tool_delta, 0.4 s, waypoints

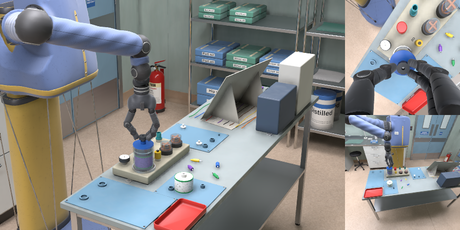R -121 902 1988, 0 100 0, 100 0 9, 26, tips 0 -26 176, 15 22 178, -15 23 178. Base. Camera 1052, 0 38 92, 100 0 0

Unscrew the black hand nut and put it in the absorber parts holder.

R499500500500500438481t500529487i500479491m500478491 B500500500
